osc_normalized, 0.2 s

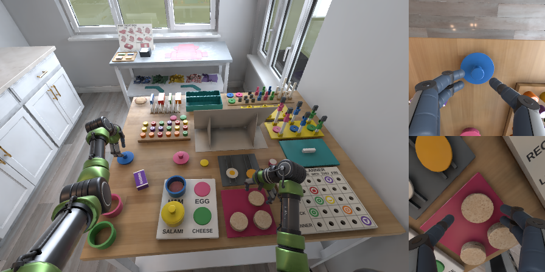R 512 -258 916, -1 1 -100, -56 -83 0, 82, tips 0 -50 146, 12 49 147, -12 49 147. L 775 395 942, 0 0 -100, 100 -4 0, 44, tips 0 31 145, 12 -30 147, -12 -30 147. Base. Camera 116 -3 1691, 70 -3 -71, -5 -100 0

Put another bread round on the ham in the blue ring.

[0.000, 0.000, -0.111, 0.000, 0.000, 0.000, -0.30, 0.000, 0.000, 0.000, 0.000, 0.000, 0.000, 0.000, 0.000, 0.000, 0.000, 0.000, 0.000, 0.000, 0.000, 0.000, 0.30, 0.000, 0.000, 0.000, 0.000, 0.000, 0.000, 0.000, 0.000, 0.000, 0.000, 0.000, 0.000]
